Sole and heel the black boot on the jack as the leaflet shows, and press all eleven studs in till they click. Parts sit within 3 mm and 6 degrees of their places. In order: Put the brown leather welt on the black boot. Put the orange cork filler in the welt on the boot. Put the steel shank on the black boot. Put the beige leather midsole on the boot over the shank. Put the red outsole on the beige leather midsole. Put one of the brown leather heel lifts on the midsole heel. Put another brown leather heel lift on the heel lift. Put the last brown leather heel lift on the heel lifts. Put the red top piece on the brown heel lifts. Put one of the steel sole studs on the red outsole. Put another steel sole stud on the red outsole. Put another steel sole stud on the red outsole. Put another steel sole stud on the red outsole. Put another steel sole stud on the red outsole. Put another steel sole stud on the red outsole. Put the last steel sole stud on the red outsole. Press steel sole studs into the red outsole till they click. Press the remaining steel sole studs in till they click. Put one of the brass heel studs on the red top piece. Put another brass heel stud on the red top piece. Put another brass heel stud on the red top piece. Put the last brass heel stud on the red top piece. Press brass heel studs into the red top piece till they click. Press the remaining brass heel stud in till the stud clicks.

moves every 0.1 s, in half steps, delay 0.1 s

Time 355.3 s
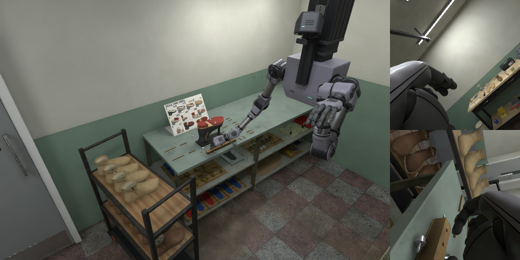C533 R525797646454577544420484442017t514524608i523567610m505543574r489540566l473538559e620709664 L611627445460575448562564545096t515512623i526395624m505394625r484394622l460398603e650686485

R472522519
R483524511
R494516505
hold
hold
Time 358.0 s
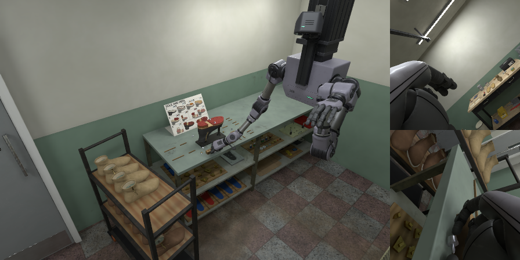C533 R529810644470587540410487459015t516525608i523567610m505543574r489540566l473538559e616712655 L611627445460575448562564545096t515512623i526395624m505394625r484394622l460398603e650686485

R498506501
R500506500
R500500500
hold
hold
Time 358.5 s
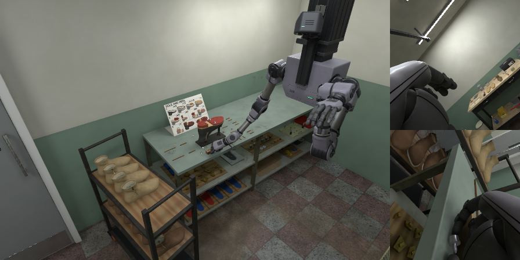C533 R529810644470587540410487459015t515526608i523567610m505543574r489540566l473538559e615712654 L611628445460575448562564545096t515512623i526395624m505394625r484394622l460398603e650686485

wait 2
Rt501500501
Rt501501501i500498500
Rt500504500i499495500
hold
Rt500504500i499495500
Rt500498500i500499500
Rt501500499i500498498m500500499r500500499
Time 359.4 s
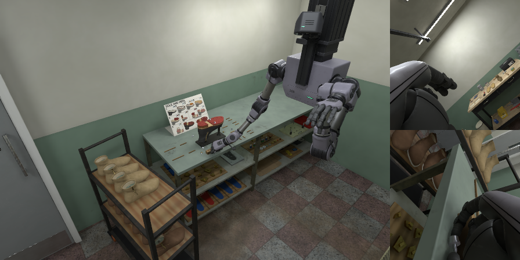C533 R529810644470587540410487459010t515528608i522563610m505543574r489540566l473538559e615712654 L611627445460575448562564545096t515512623i526395624m505394625r484394622l460398603e650686485

Rt501502499i500497498m500500497r500500497l500500497
Rt501503499
R500502500t501504499i500496499m500500497r500500497
Rm500500497r500500497l500500498
Rm500500497l500500498
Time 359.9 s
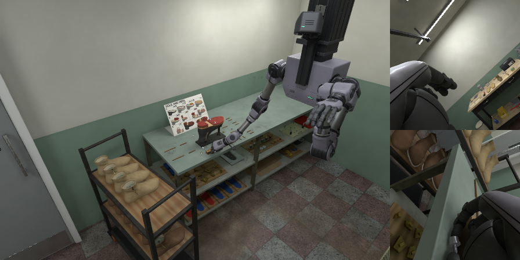C533 R529810644470587540410487459009t515528608i522561609m505543571r489540563l473538556e615712654 L611627445460575448562564545096t515512623i526395624m505394625r484394622l460398603e650686485

R501502502t500503500i500498500m500500497r500500497l500500498
Ri500498500m500500497l500501498
Ri500497500m500500497r500501498
Rt500503499i500497499m500500497
Ri500496499m500501498r500501499l500501499
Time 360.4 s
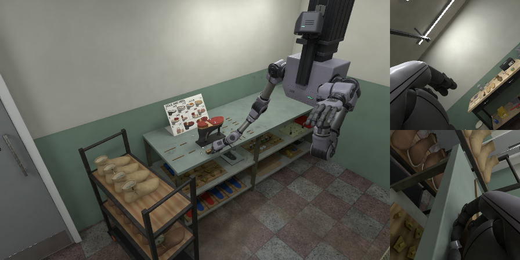C533 R529810644470587540410487459004t516532607i522558609m505544566r488541559l473539553e615712654 L611627445460575448562564545096t515512623i526395624m505394625r484394622l460398603e650686485

Rr500501499
Rl500501499
R500502503t501503500
hold
hold
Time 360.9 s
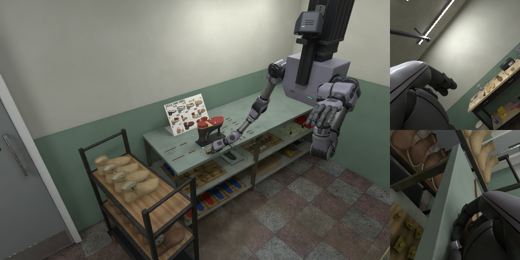C533 R528811644470587540410487459004t515532607i522557609m505545564r488542558l472540552e615712654 L611627445460575448562564545096t515512623i526395624m505394625r484394622l460398603e650686485

R501490502
R502476499500504500500
R500464497500510500500
R499462498498516501500m500500501l500500501
R498468504500524503500r500500501
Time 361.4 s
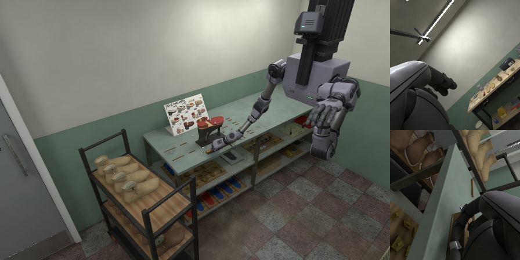C533 R529806644471587540409487462004t516532608i522557609m505545565r488542558l472540552e619712655 L611628445460575448562564545096t515512623i526395624m505394625r484394622l460398603e650686485

R496476508500532503500t500504499i499495498
R495482506498536504500r500501500
R493482508498538504500m500500499r500500499l500500499
R494482509498538504500
R493482508498536504500
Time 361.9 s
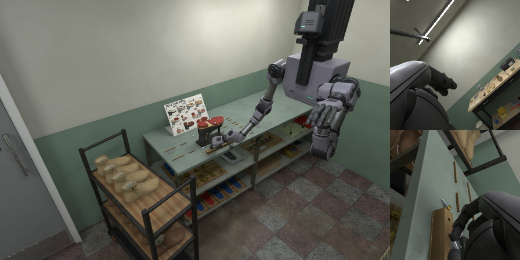C533 R528800646482587545402484491004t515532608i522557610m505545565r488542558l472540553e622714650 L611627445460575448562564545096t515512623i526395624m505394625r484394622l460398603e650686485

R493480508498538504500
R494480509500538503500
R494482509500538503500
R493482508500536503500
R493482508498534504500
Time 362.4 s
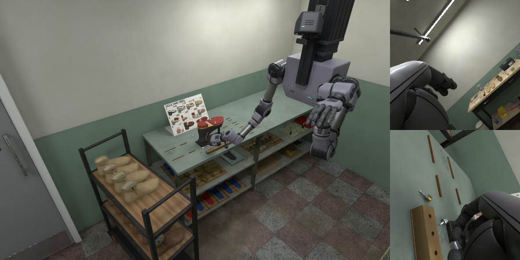C533 R527795648494588547404482521004t515532608i522557610m505545564r488542557l472540552e619715645 L612627445460575448562564545096t515512623i526395624m505394625r484394622l460398603e650686485

R495484506500530503500
R495488506498522501500
R496492505500516500500t502504499
R498496504500510500500t502503499i500497498m500500501r500500501l500500501
R500498500m500499502r500500502l500499501
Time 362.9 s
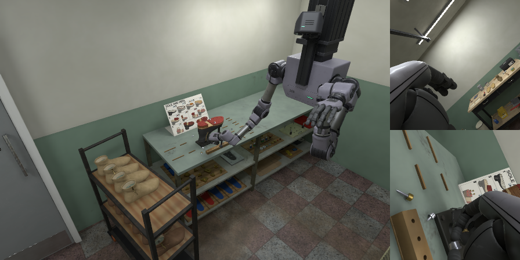C533 R526792650504589546412481544004t516532608i522557610m505545564r488542557l472540552e614715641 L611627445460575448562564545096t515512623i526395624m505394625r484394622l460398603e650686485

Rl500499502
Rt500503499m500500502r500499502
hold
B505500498
B515499494
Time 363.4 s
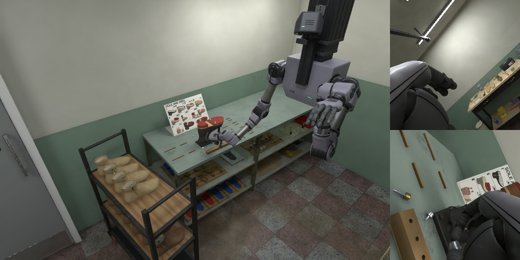C533 R526792650504589546413481545004t516532608i522557610m505544567r488541560l473539554e614715641 L611627445460575448562564545096t515512623i526395624m505394625r484394622l460398603e650686484

B526499489
B537498485
B546497482
B555497478
B562496475
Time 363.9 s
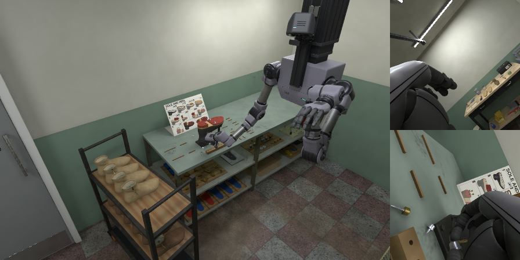C533 R517792649506589546414481548004t516532608i522557610m505544567r488541560l473539554e604715636 L594628440458575449564564542096t515512623i526395624m505394625r484394622l460398603e634686478

B566496473
B569495472
B571495472
B570496472
B569496472
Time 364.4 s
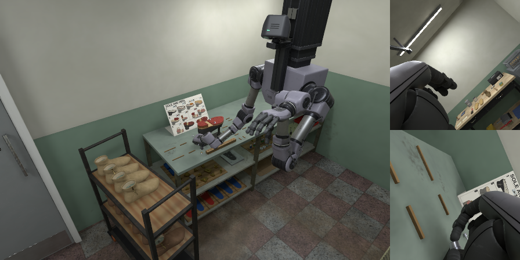C533 R491792646510589545420481557004t516532608i522557610m505544567r488541560l473539554e574715623 L545628430453575454568564535096t515512623i526395624m505394625r484394622l460398603e585686463

B564496473
B560496476
B553497479
B544497482
B534498486
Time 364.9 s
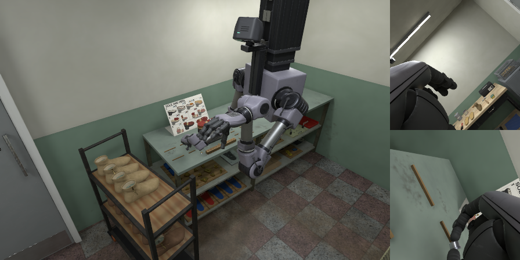C533 R469792645514589544425481564004t516532608i522557610m505544567r488541560l473539554e551715616 L505627426449575458571564529096t515512623i526395624m505394625r484394622l460398603e549686455

B524499490
B514500494
hold
hold
hold
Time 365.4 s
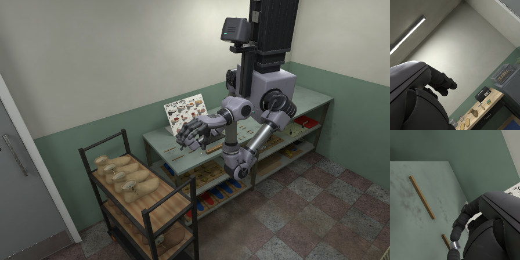C533 R464792646516589544427481566004t516532608i522557610m505544567r488541560l473539554e546715614 L493627426448575460572564527096t515512623i526395624m505394625r484394622l460398603e541686454

hold
hold
hold
R504504489500502500500
R512510476499506498500
